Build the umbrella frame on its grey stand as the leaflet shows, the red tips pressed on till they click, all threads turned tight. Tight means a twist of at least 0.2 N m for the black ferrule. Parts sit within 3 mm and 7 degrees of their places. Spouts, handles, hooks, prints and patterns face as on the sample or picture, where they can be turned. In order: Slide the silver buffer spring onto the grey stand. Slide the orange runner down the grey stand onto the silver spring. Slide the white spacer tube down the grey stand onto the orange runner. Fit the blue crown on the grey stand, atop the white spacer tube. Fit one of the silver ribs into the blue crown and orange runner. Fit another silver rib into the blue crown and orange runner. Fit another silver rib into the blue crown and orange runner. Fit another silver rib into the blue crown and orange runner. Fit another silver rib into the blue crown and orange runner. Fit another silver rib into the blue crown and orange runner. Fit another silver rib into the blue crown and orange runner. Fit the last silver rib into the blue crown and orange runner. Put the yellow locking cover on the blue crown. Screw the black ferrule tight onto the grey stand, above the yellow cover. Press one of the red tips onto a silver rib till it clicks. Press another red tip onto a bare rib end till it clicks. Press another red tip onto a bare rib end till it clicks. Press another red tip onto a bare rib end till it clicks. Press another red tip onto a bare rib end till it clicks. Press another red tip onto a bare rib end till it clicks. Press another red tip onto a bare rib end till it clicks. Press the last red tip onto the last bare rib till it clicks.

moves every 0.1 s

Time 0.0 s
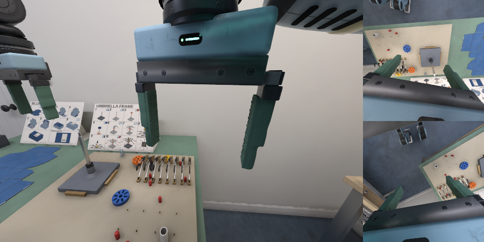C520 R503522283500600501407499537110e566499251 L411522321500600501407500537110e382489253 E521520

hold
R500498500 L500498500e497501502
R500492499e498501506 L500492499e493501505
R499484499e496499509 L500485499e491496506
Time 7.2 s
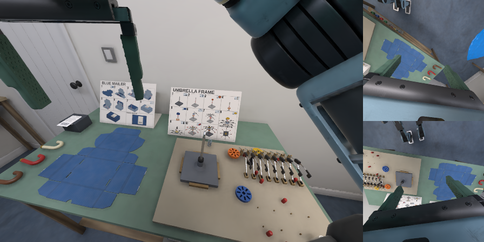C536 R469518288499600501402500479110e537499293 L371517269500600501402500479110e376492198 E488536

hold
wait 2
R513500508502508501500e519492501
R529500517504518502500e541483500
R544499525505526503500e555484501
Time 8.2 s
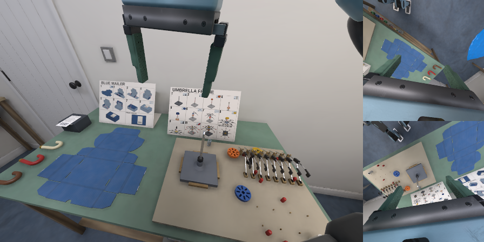C536 R498519305494599514409489541110e572494294 L371517269500600501402500479110e376493198 E488536

R547520535506538510460
R542529536505538511460e551518496
R536537535504537512460e543521497
R528544534504536513460e537525499
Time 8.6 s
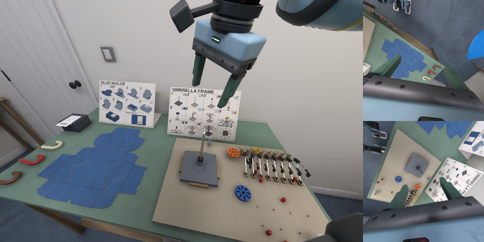C536 R517532321490596527449472581073e594502293 L371517269500600501402500479110e376492198 E488536

R521549532504534513463e531526500
R517553530503533514500e526528501
R515554529503532515500e522528501
R514554529503531515500
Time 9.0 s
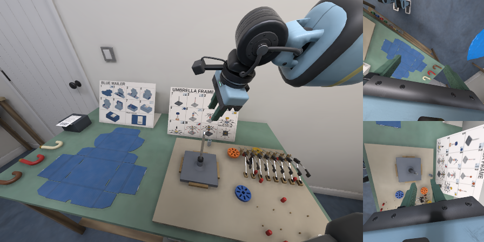C536 R525552333486592536495463593036e606515293 L371517269500600501402500479110e376492198 E488536

R514554529502531516500
R514554529502530517500
R514554529502530518500
R514553529501529519500e512529500
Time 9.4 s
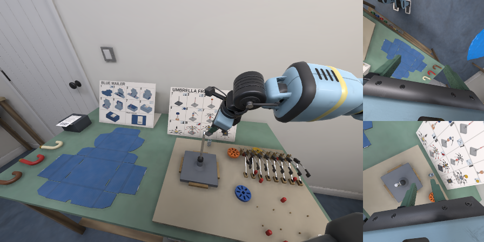C536 R532579347483586548551466579036e613529294 L371517269500600501402500479110e376493198 E488536

R515554529501529520500
R515554530501529521500
R514552529501527521500
R511545525500522518500
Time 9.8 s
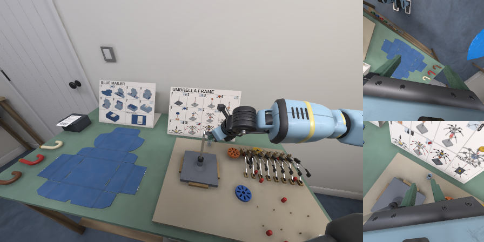C536 R538602359479580557586488549036e616543293 L371517269500600501402500479110e376492198 E488536

R508536521500517514500e498520502
R503524516501510508500
R500514511
R499507506500501501500
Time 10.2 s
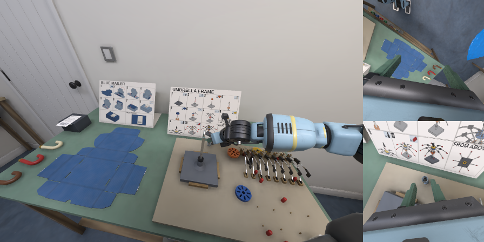C536 R540614366478577561594500534036e615550295 L371517269500600501402500479110e376492198 E488536

hold
hold
hold
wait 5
R500512503
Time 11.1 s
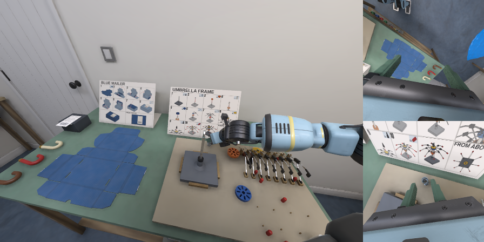C536 R540615367478576560594500534036e615550295 L371517269500600501402500479110e376492198 E488536

R500524507500500499500
R498527511
R496522513
R496514510
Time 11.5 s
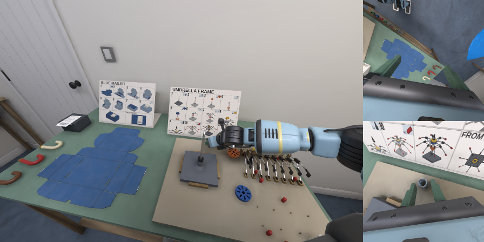C536 R539625371478577560594500534036e610555298 L371517269500600501402500479110e376492198 E488536

R498507506
R499504504e496499502
R499504503e496499502
hold
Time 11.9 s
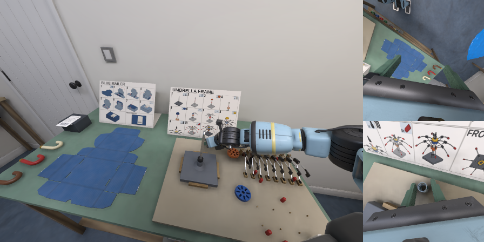C536 R538628374478577561594500534036e608556299 L371518269500600501402500479110e376493198 E488536

hold
hold
R500499500500500500479
hold
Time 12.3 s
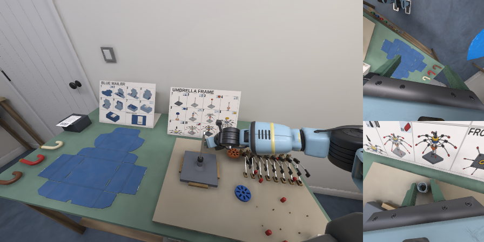C536 R539628374478577560594499534027e608556299 L371518269500600501402500479110e376493198 E488536

R500500500
hold
hold
R500500500500500500495
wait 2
R500482500
R500463499
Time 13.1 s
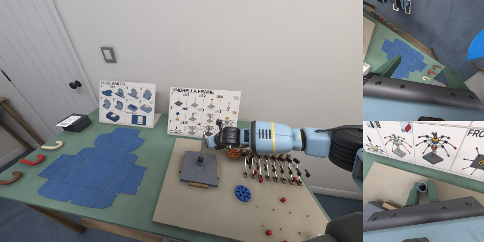C536 R539625373479577560594499534020e609555299 L371518269500600501402500479110e376493198 E488536

R496450490500498500500e510475495
R492447478500496500500e513474492
R488448467500494500500e513476490
R485452460499493500500
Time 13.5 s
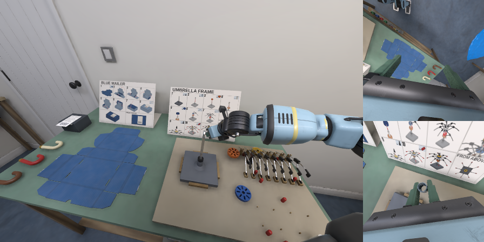C536 R536605367476576560593500538020e614544295 L371517269500600501402500479110e376492198 E488536

R483454457499493500500
R483456456499492499500
R483455457500492499500e506480493
R483455458500492500500e503477494
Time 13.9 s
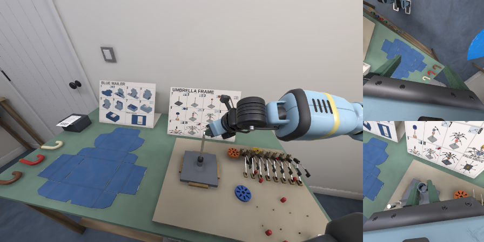C536 R529585348470577556588499548020e618536291 L371518269500600501402500479110e376493198 E488536

R485460461500493500500
R488467468500494500500
R488479476499495501500
R488486482499495502500
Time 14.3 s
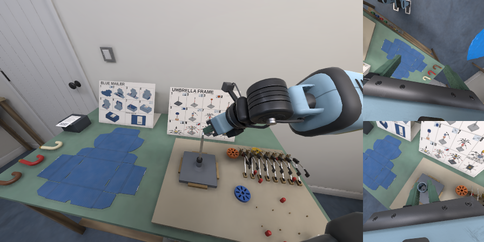C536 R523569333465577554583499556020e617530290 L371518269499600501402500479110e376493197 E488536

R495496492
hold
hold
hold
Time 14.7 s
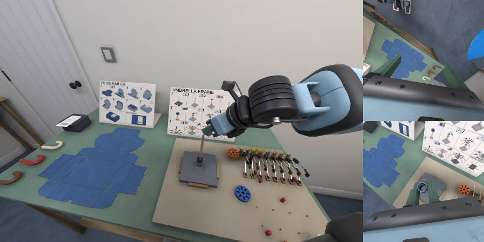C536 R522568331463577553582500557020e617530290 L371518269500600501402500479110e376493198 E488536

hold
hold
hold
hold
hold
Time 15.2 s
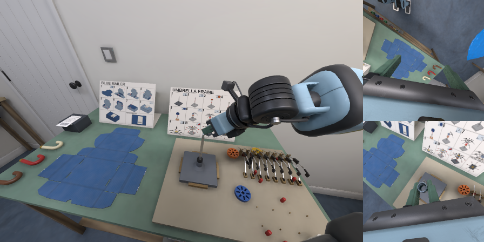C536 R522568331463577553582500557020e617530290 L371518269500600501402500479110e376493198 E488536

R493501510
R488504519
R491512515
R496519506e497506504
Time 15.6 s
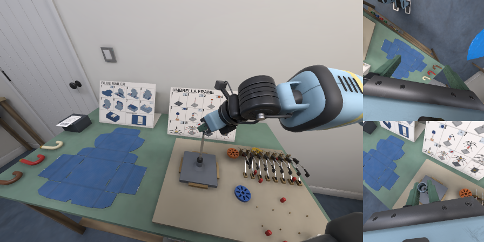C536 R518570336464577553582500557020e614530293 L371518269500600501402500479110e376493198 E488536

R500520501e500506502
R500517499e500506501
R500514500
R500513500
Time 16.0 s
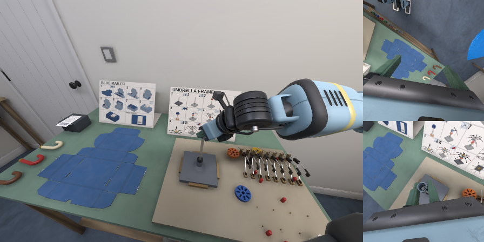C536 R518578336463577553582500557020e614533294 L371517269500600501402500479110e376492198 E488536

hold
R500502500
hold
R500500500
R500502500
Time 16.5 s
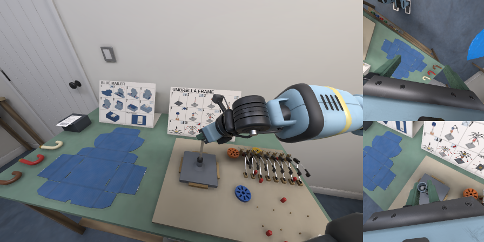C536 R518579336463577553582500557020e614533294 L371517269500600501402500479110e376492198 E488536

R500513500
R500526500
R500533501
R500536501e499515503
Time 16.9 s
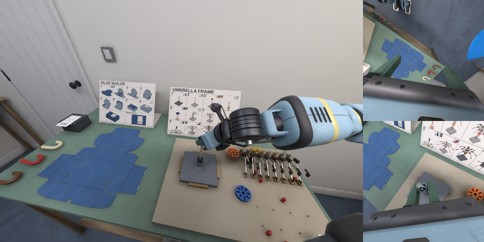C536 R518589336464577553582499557020e614539295 L371517269500600501402500479110e376492198 E488536

R500536501e498515503
R500534500e497516503
R500531500e497516503
R500526500e498513502
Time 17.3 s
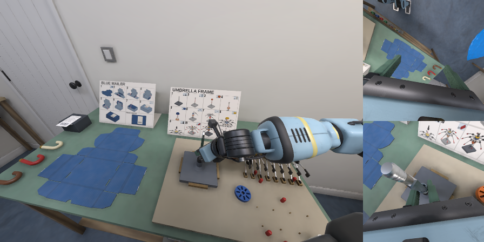C536 R518604337463577553582499557020e612546297 L371518269500600501402500479110e376493198 E488536

R500519500
R500512500
hold
R500502500
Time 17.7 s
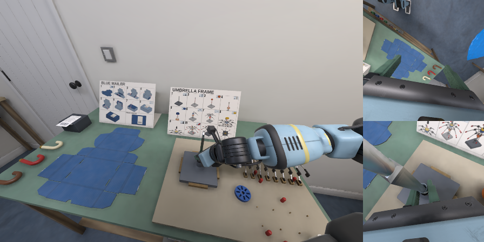C536 R518610337463576553582499557020e612549297 L371518269500600501402500479110e376493198 E488536

hold
hold
R500501500499500500512
R500500500
hold
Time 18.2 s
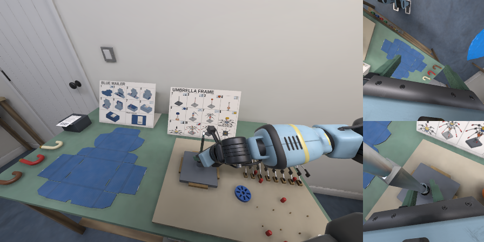C536 R518610337464577553582500557032e612549297 L371518269500600501402500479110e376493198 E488536

hold
hold
hold
hold
R508488492499502500500
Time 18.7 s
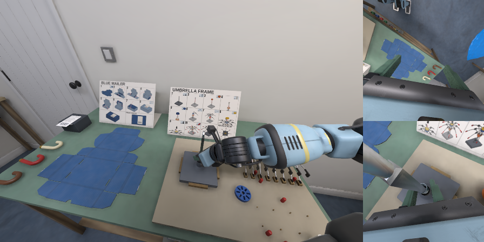C536 R518610337463577552582500557032e612548297 L371518269500600501402500479110e376493198 E488536

R517479484497506501500
R526484487490515502500
R532494494484525502500e510490491
R535500499483531501500
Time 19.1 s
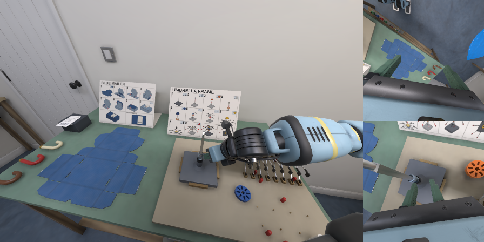C536 R529603332472583549592509537032e618544292 L371517269500600501402500479110e376493198 E488536

R534503500483533501500
R532503501485534500500
R529504503487534499540e497497502
R526506507489534498500e494496505
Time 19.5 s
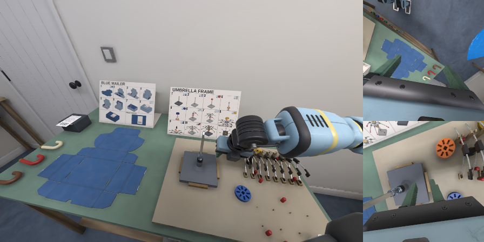C536 R543605332494593537598513485033e619543291 L371517269500600501402500479110e376492198 E488536

R523508510491535497500e490498509
R519511513493535495500
R517511517495535494500
R514512520498535494500
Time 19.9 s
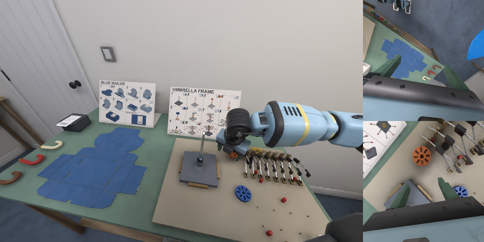C536 R553609338518596522572502431072e614543296 L371517269500600501402500479110e376492198 E488536

R512514521499535492500
R510514523501535491500e470504519
R509514523503534490500
R510514520504530490500
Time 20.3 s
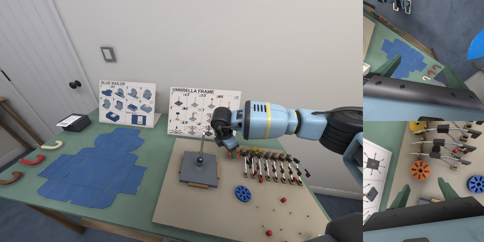C536 R558616348539592508527497404072e601546304 L371517269500600501402500479110e376492198 E488536

R510515517505524492500
R508513511504514495500
R507511505501506497500
R504506502
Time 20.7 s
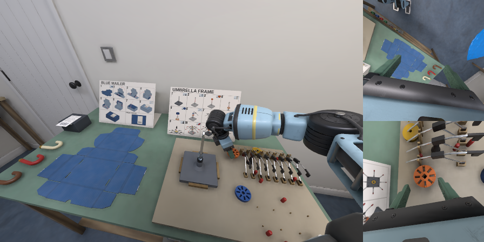C536 R561621352547588503508499400072e594550307 L371517269500600501402500479110e376492198 E488536

hold
hold
R510507498501499501500
R520514497
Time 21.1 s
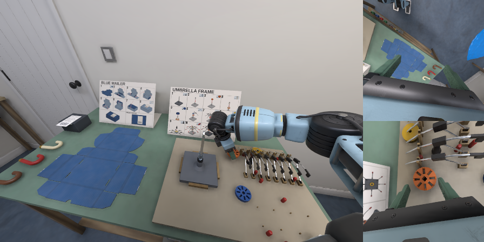C536 R564623352547588504509500400072e596551306 L371517269500600501402500479110e377492198 E488536

R518514498
R509510499
R504507500
R502505500
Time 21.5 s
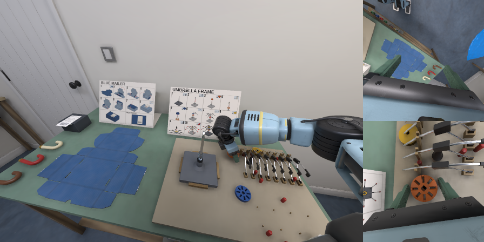C536 R568627351546588505509500400072e600553304 L371517269500600501402500479110e376492198 E488536

hold
hold
R500500501501500500478
hold
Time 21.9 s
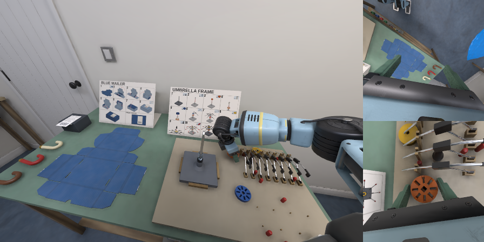C536 R568628352546588505509501400060e600553304 L371517269500600501402500479110e376492198 E488536

hold
hold
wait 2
R496495500500500500490
R493488501
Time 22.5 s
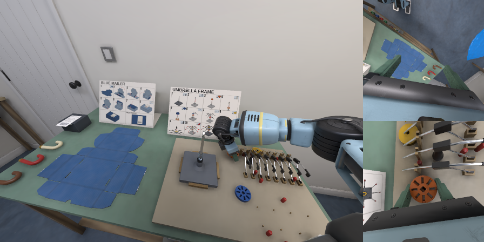C536 R568628352546588505509501400057e599553304 L371517269500600501402500479110e376492198 E488536

R494480501
R497474499
R495469497499498500500e502483499
R489465495499494500500e500480500
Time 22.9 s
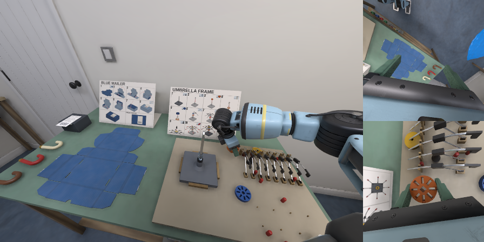C536 R566618352546589506509501400057e600548304 L371517269500600501402500479110e376492198 E488536

R481458491500491501500e501479499
R474453487499488501500e498479500
R472448487499487501500e494471500
R471448487500487501500e488462500
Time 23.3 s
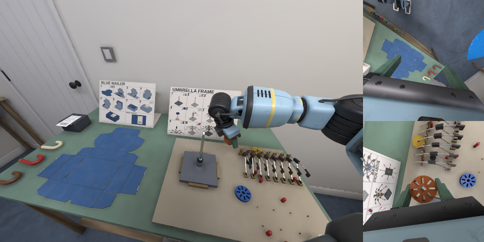C536 R555596347543589513527501404057e599537304 L371517269500600501402500479110e376492198 E488536

R471448487500487500500e486455497 Le500500499
R470450486500486500500e483452494
R464455484500486500500e478456494
R458463480500486499500e472462495
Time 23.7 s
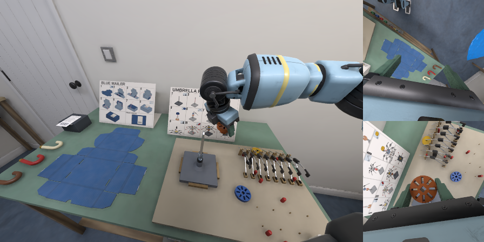C536 R541574341539589522547501412057e591517303 L371518269500600501402500479110e376492198 E488536

R452477477500485499500e467474499
R449488476500486499500e463484502
R454496479500488499500
R462499483501491499500
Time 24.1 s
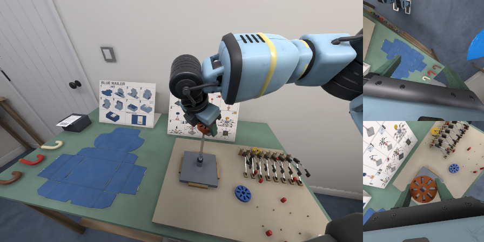C536 R519567331535588530564501423057e575509303 L371517269500600501402500479110e377492198 E488536

R475502489501494500500
R486504494500497500500
R495503497
hold
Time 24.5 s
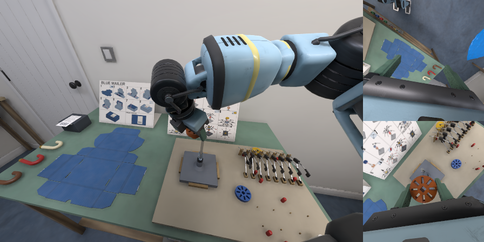C536 R512568327534588533568501427057e569508303 L371517269500600501402500479110e376492198 E488536

R500500500
hold
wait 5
R509501508
R518501515
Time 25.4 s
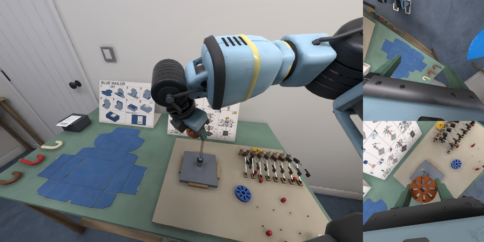C536 R512568328534588533568501427057e570509304 L371517269500600501402500479110e376492198 E488536

R521502518
R520502518
R516504513
R510506509
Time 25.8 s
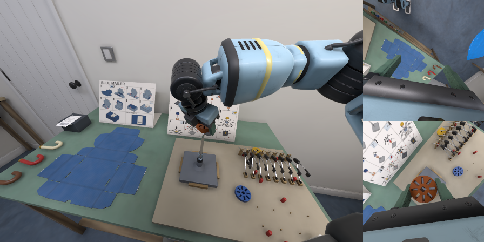C536 R522569336534588533568501427057e578511304 L371517269500600501402500479110e376492198 E488536

R505508504
R502509502
R501507502
hold
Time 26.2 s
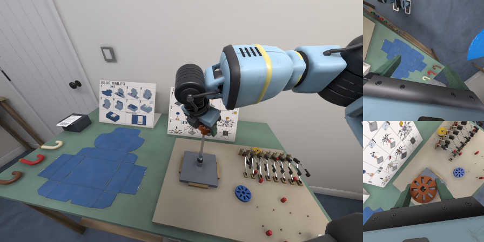C536 R523572337534588532568500427058e579513304 L371517269500600501402500479110e376492198 E488536

hold
hold
R500508501
R500516501e499504502
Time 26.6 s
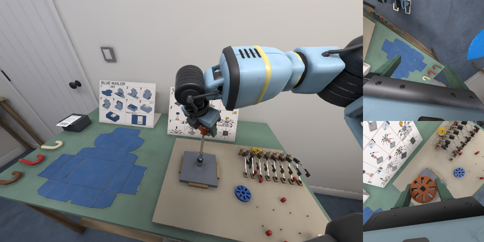C536 R523573337534588533568500427057e579513304 L371517269500600501402500479110e376492198 E488536

R500518501
R500519502
R502516503
R502513503
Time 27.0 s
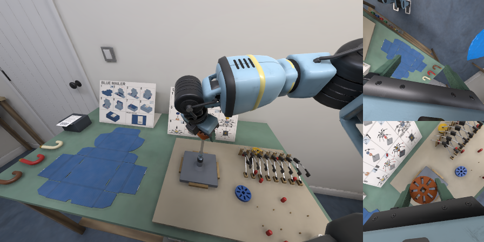C536 R523578336534588533569500427058e578515306 L371517269500600501402500479110e377492198 E488536

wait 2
R502507504
hold
R502505504
R502496504
R502484503
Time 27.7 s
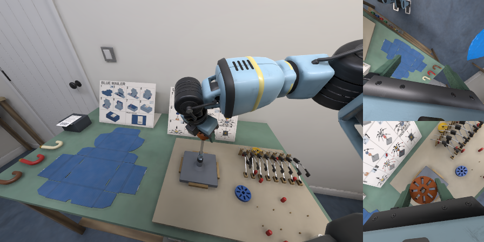C536 R523579336534588532568500427057e578515306 L371517269500600501402500479110e377492198 E488536

R502473503
R500472501
R491482493
R482492484
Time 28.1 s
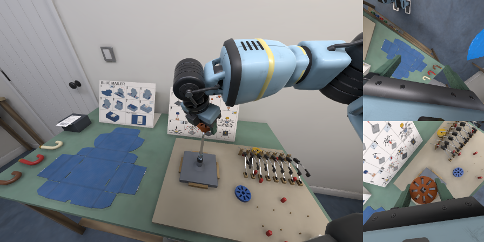C536 R521569335534588533568501427057e577511303 L371517269500600501402500479110e376492198 E488536

R481497482
R487499487
R494500494
Re498497499
